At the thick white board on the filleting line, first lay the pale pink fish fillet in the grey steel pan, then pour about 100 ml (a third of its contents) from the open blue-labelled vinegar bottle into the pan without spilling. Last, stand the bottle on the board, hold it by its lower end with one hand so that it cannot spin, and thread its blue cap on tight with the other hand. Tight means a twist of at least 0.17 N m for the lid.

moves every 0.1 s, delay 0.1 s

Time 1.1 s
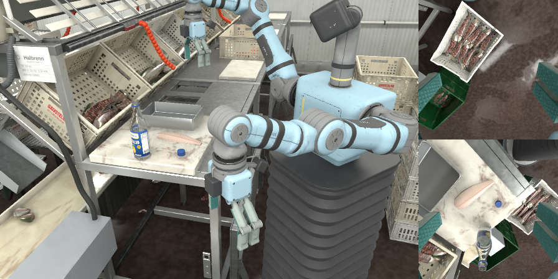C529 R485584555500600500549500413120e540545572 L507623383500600500549500413120e557584411

hold
R498502500500497500500
R495506500500493500496
R489513501500486500500
R484520502500478500496
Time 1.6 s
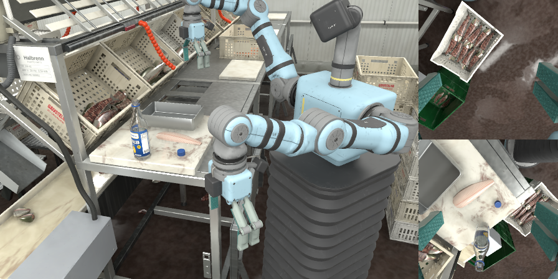C529 R484586555500600500556500417116e539545572 L507623383500600500549500413120e557584411

R481524502500473501500
R479527502500470501497
R480528503501470501500
R481528503501470501496
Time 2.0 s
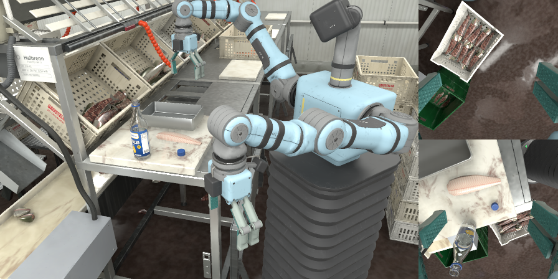C529 R475597556501600500585499447109e533549573 L507623383500600500549500413120e557584411

R483529503500470501500
R484529504500470502497
R485530505500469502500
R486530505500470501496
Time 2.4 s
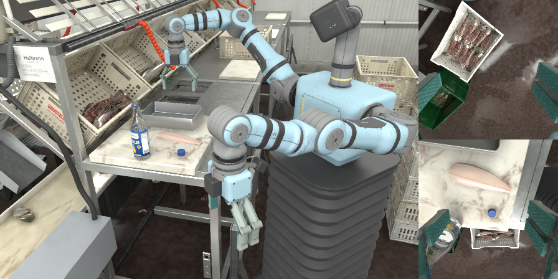C529 R468610558500600500599500490103e527554574 L507623383500600500549500413120e557584411

R487531505501470501500
R487531505501470502497
R489531506500470502500
R491531506500469501496
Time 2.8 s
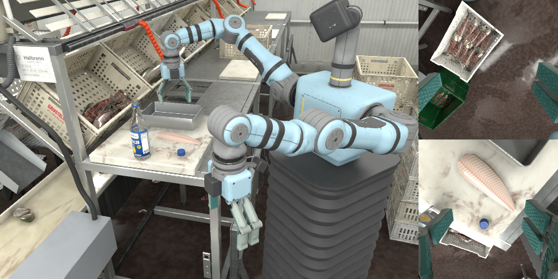C529 R462624561499600500594500535096e521560575 L507623383500600500549500413120e557584411

R492531507501469501500
R493531507501470501497
R494530507501471501500
R495529507501472501500
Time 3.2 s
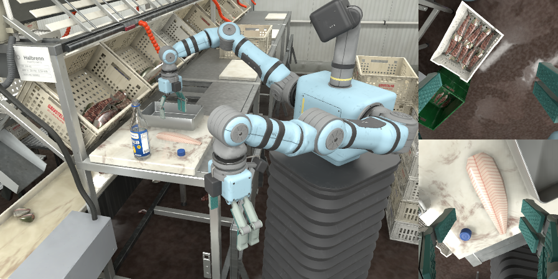C529 R459638564499600501568500574089e517567577 L507623383500600500549500413120e557584411

R497523506501478501500
R498517504500484501500
R499509502500491501500
hold
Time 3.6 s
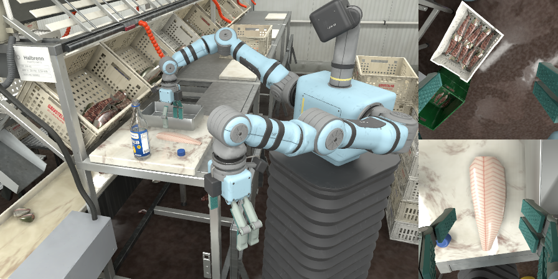C529 R458648566499600501543500590089e515572579 L507623383500600500549500413120e557584411

hold
R500499500500500501500
hold
R500501500
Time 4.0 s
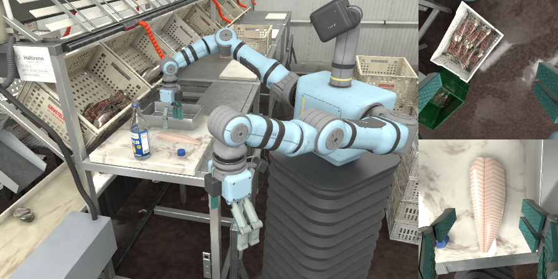C529 R458648566497600501541500591089e515572579 L507623383500600500549500413120e557584411

R501505500
R501511500500501499500
R501518500
R501523501499501499500
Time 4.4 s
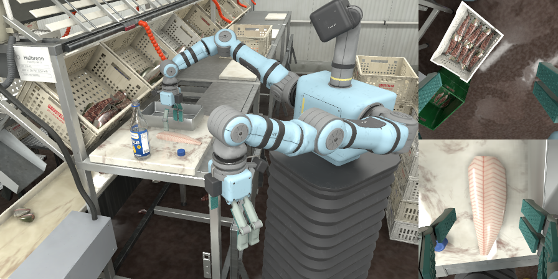C529 R458651566498600501542500591089e514573579 L507623383500600500549500413120e557584411

R501524501499501499500
R501522501
R501517500
R501514500
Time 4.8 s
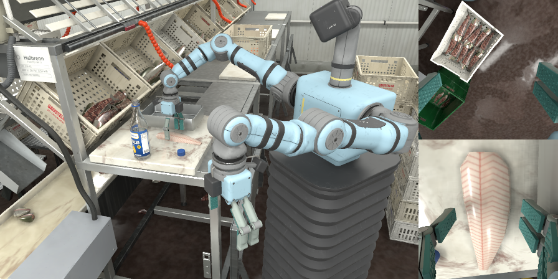C529 R458662567500600500543500590089e511577578 L507623383500600500549500413120e557584411

R500510500
R500506500
hold
R500502500500500500497
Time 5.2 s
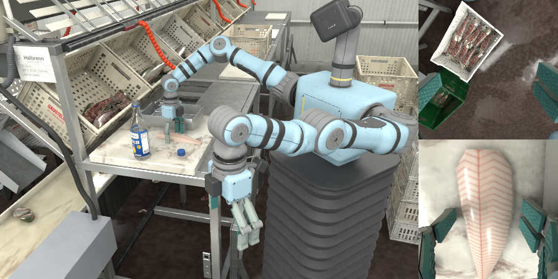C529 R458665567499600500543500590089e510579578 L507623383500600500549500413120e557584411

R500502500500500499490
R500502500500500500490
R500504501500500500479
R500504501
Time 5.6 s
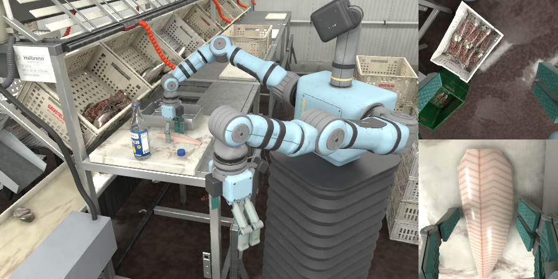C529 R458664566499600500543500590080e510578577 L508623383500600500549500413120e557584411

hold
hold
hold
R499507501500501500495
hold
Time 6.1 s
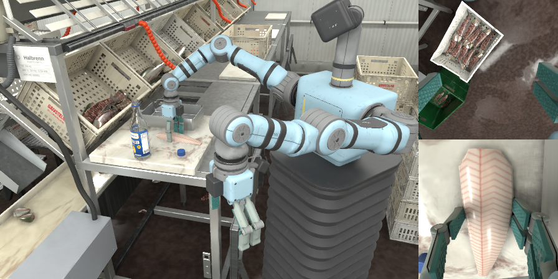C529 R459664566500600500543500590065e510578577 L508623383500600500549500413120e557584411

L498500501
hold
R499506501
R499502501
R499496501
R498484500
R499472500
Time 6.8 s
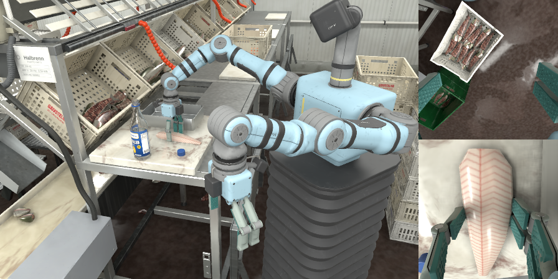C529 R458662567500600500544500590064e511578578 L507623383500600500549500413120e557584411

R501465501501503501500
R501465503501508501500
R500474507500515500500
R498485510500522500500
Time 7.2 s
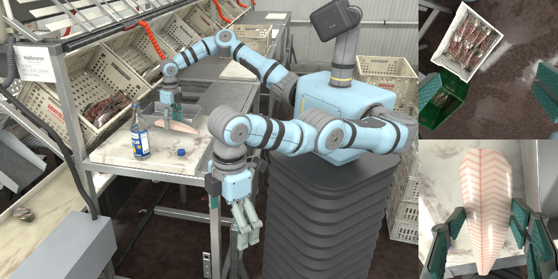C529 R458650567498600501549500587064e515573580 L507623383500600500549500413120e557584411

R496493513500527500500
R495497515500531500500
R496498515500531500500
R498498514500531500500
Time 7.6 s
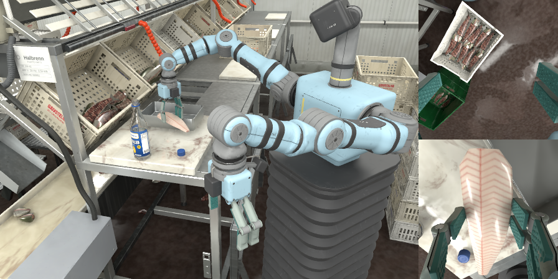C529 R456646573498600500582501557064e515574581 L507623383500600500549500413120e557584411

R499498513500530501500
R499498514500531501500
R499498515500531500500
R499499515500531500500
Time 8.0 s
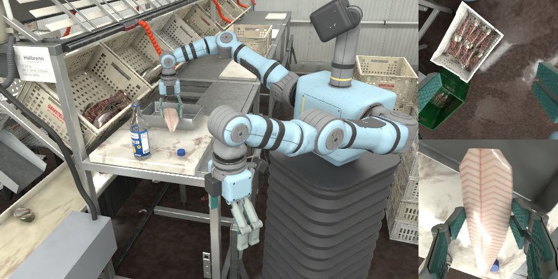C529 R456645580498600500599502513064e516576583 L507623383500600500549500413120e557584411

R499499514500530500500
R500499514500530500500
R500499515500531500500
R501499515500531500500
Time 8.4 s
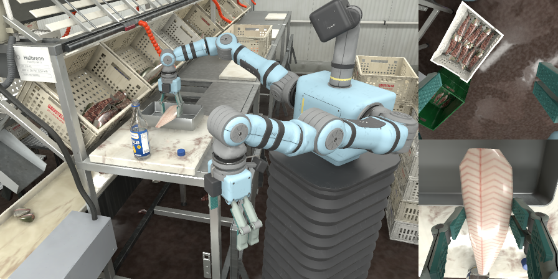C529 R455645586498600500594502466064e516578585 L507623383500600500549500413120e557584411

R502499515500531499500
R502499514500530499500
R502499514500531500500
R502499514500531500500
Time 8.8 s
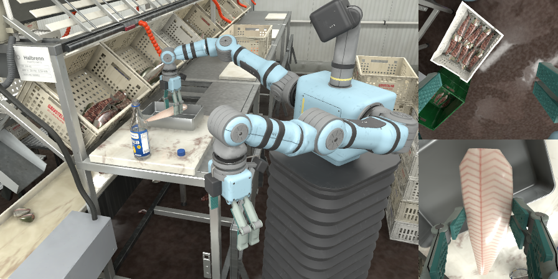C529 R456645592499600500573501431064e516580586 L507623383500600500549500413120e557584411

R503500514500531500500
R504500515500531499500
R504500514500530499500
R504500513501530499500
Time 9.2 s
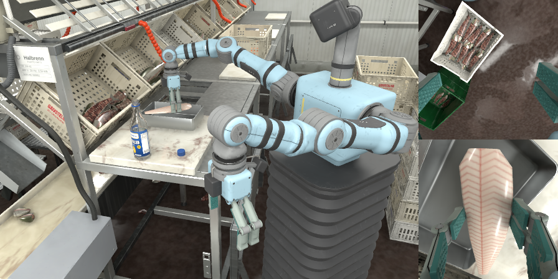C529 R457645599500600499527499404064e516582587 L507623383500600500549500413120e557584411

R504500513501530499500
R504500512500526500500
R504500508500519500500
R503500505500512500500
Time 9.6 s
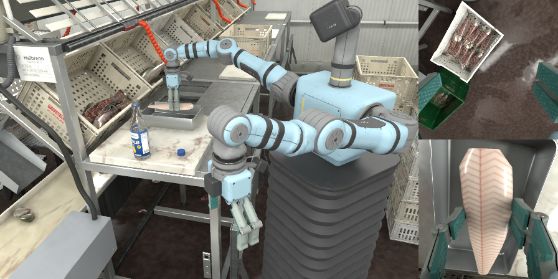C529 R459645605500600499485499401064e517584588 L507623383500600500549500413120e557584411

hold
R501499500500501500500
hold
hold
R500504500
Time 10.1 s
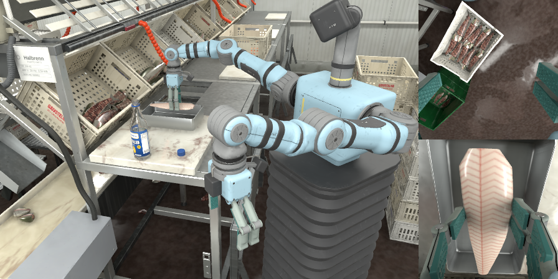C529 R460645605500600499478499402064e517584589 L507623383500600500549500413120e557584411

R500509500
R500516500
R500522500
R500523500
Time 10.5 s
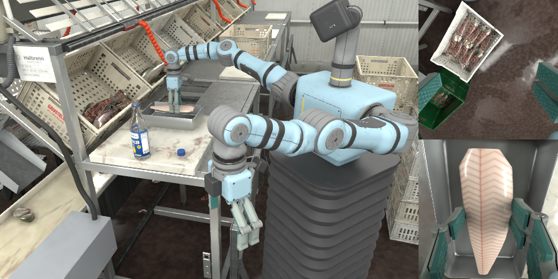C529 R460649605501600499478500402064e517586589 L507623383500600500549500413120e557584411

R500521500
R500517500
R500512500
R500508500
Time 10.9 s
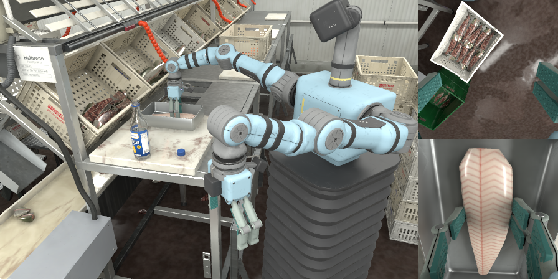C529 R460659606501600499478500402064e516589590 L507623383500600500549500413120e557584411

R500505500500500500512
hold
hold
hold
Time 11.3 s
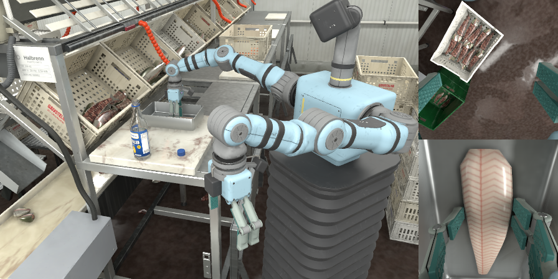C529 R460662606501600499478499402074e515590589 L507623383500600500549500413120e557584411

R501500500
hold
hold
R499492499
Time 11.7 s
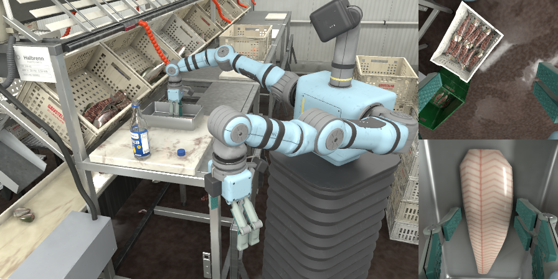C529 R460662606501600499478500402076e515590589 L507623383500600500549500413120e557584411

R499483499500500500503
R500472500501499500500
R503465501503497498504
R506468503508493496500
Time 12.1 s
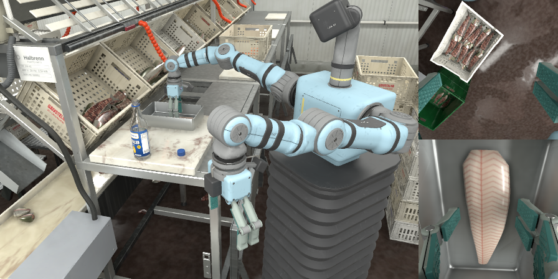C529 R459655606500600500479500402079e516588589 L507623383500600500549500413120e557584411

R508476506513488493503
R508484509518484491500
R506488511521481490503
R503488511522480490500
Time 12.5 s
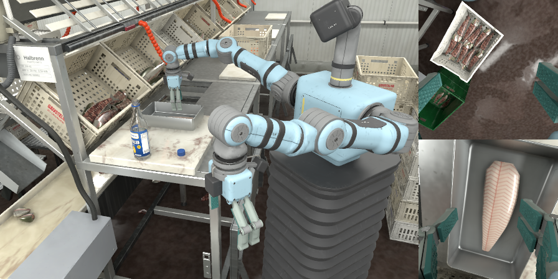C529 R462644608508598518496519402085e516582587 L507623383500600500549500413120e557584411

R500485510523479490503
R497481509523480490500
R495479507522480491503
R491476504522480492500
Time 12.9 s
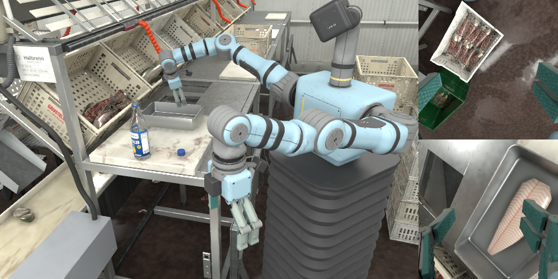C529 R462637613511584553530548418091e515577583 L507623383500600500549500413120e557584411

R488474502522480493503
R485473498522479493500
R483472494522479493503
R481470490523479494500
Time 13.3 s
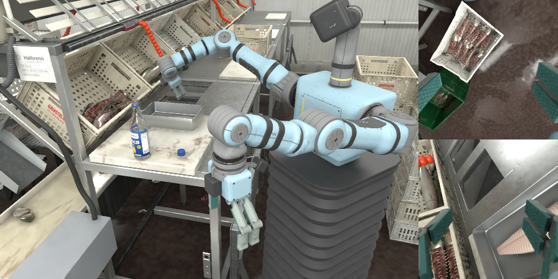C529 R457626614499561579558565451097e514573579 L507623383500600500549500413120e557584411

R480471485523479495503
R479471479522479496500
R479471475522478496503
R480472470522478497500
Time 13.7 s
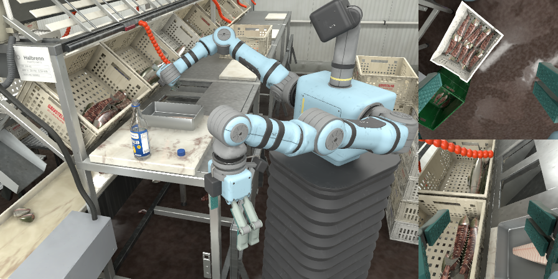C529 R448613607475532592573568496103e513569574 L507623383500600500549500413120e557584411

R480473464522478498503
R481475458522477498500
R484477454522477498504
R488479449521477499500
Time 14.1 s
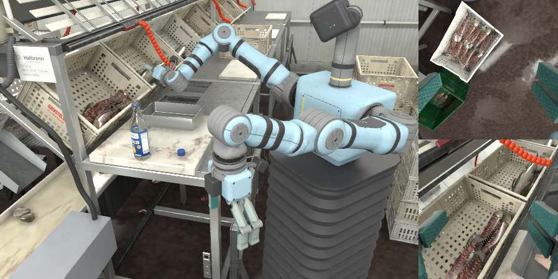C529 R439601592446503584570557543109e512566569 L507623383500600500549500413120e557584411

R490481444521476500503
R495484442520476501500
R499487440519475501503
R504491439518475501500
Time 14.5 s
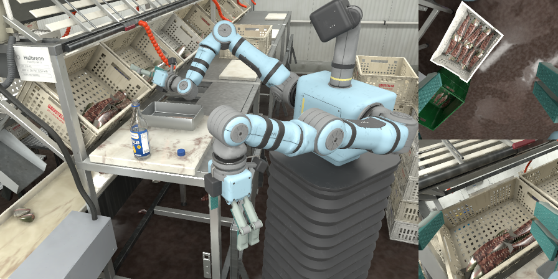C529 R434593568421482559550537578116e512562564 L507623383500600500549500413120e557584411

R508498442516477501500
R509511451513479499500
R509526461511481496500
R508543476508485492500
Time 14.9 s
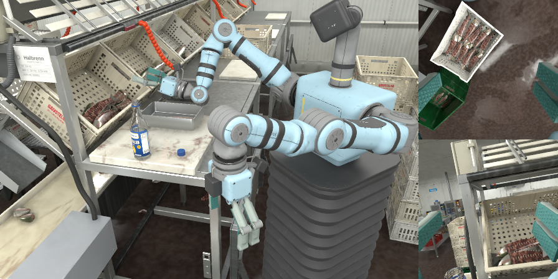C529 R437592543407472524520515597119e511561559 L507623383500600500549500413120e557584411

R509555486506488488500
R511560492505489486500
R515561494504490486500
R519558495504490487500
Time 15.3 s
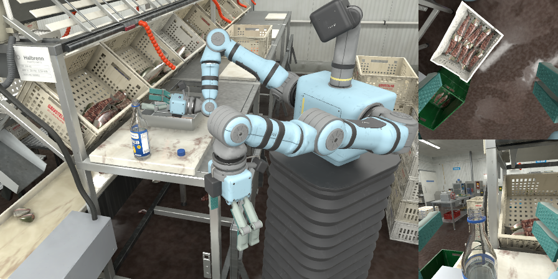C529 R441614534401486503503504600119e506570562 L507623383500600500549500413120e557584411

R521553496503491487500
R518539498502494489500
R512525499501496493500
R506513500500498496500
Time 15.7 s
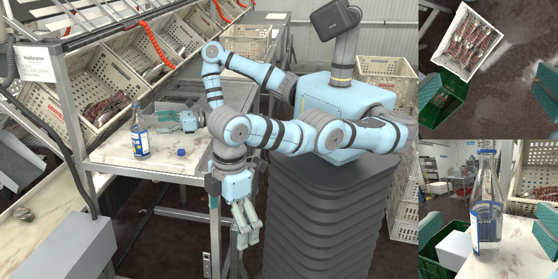C529 R449635532400503491491500600119e503581566 L507623383500600500549500413120e557584411

R502504500
hold
hold
R493501500500500500495
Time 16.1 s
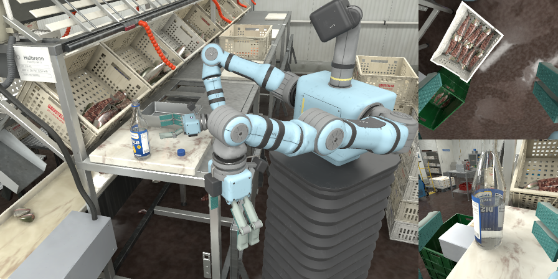C529 R450638532401506489489500599119e503582567 L507623383500600500549500413120e557584411

R485501499500500500481
R475502497
R468503495501500499478
R468502495
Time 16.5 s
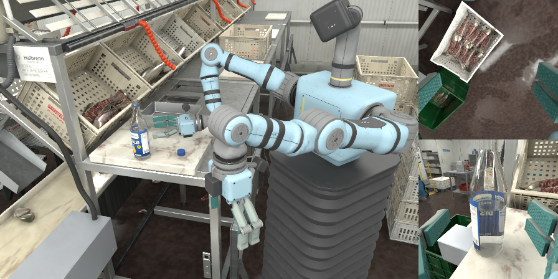C529 R444639531401506489489500599100e501582564 L507623383500600500549500413120e557584411

R473501496500500499493
R482501497
R490500499
hold
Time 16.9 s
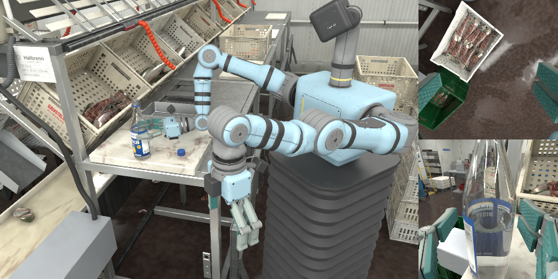C529 R432640530401506488488500599085e499581557 L507623383500600500549500413120e557584411

hold
hold
R500500500500500500460
R499500500500500500460
